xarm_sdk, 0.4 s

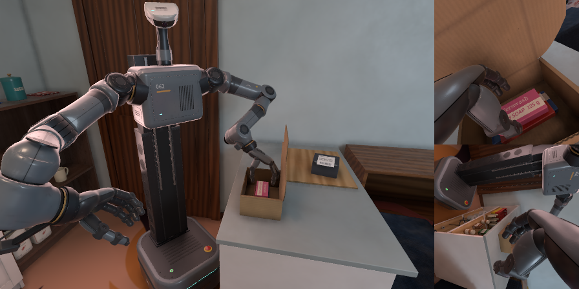R 563 -370 237, 35 56 -75, -85 53 0, 45, tips 17 16 123, 26 78 124, 6 78 124, -15 78 121. L 455 199 100, 13 -12 -98, -77 -64 -2, 64, tips 17 -7 124, 27 -87 125, 6 -87 124, -16 -87 121. Base. Camera 1007 -453 597, -74 56 -37, 61 79 -1
right.set_servo_cartesian([562.7, -370.3, 237.5, -180.0, 41.3, -122.2])
right.set_gripper_position(400)
right.move_thumb(17.0, 16.2, 123.3)
right.move_index(26.4, 77.8, 124.4)
right.move_middle(5.6, 78.0, 124.4)
right.move_ring(-15.4, 78.2, 121.2)
left.set_servo_cartesian([454.7, 199.4, 99.9, -178.7, -10.0, -50.6])
left.set_gripper_position(564)
left.move_thumb(17.1, -6.7, 123.9)
left.move_index(27.2, -87.0, 124.9)
left.move_middle(5.6, -86.9, 124.4)
left.move_ring(-16.2, -87.2, 121.3)
base.move(0.0, 0.0, 0.0)

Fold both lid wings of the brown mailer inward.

right.set_servo_cartesian([562.2, -369.7, 237.6, -180.1, 41.4, -122.2])
right.set_gripper_position(403)
right.move_thumb(17.0, 15.9, 123.3)
right.move_index(26.1, 77.8, 124.3)
right.move_middle(5.6, 78.6, 124.2)
right.move_ring(-15.8, 78.0, 121.2)
left.set_servo_cartesian([478.5, 152.4, 122.5, -173.9, -3.6, -67.7])
left.set_gripper_position(503)
left.move_thumb(17.1, -10.7, 123.9)
left.move_index(27.2, -83.0, 124.9)
left.move_middle(5.6, -81.9, 124.4)
left.move_ring(-16.2, -82.2, 121.3)
